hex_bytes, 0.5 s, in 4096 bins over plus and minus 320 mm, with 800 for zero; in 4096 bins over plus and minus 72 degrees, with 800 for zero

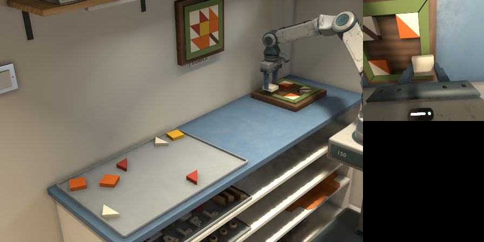R 387 838 2049, 0 100 -1, -71 -1 -71, 55. Base. Camera 918, -2 44 90, 100 5 0

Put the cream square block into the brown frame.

7CC73F7FD80080182489E800800800
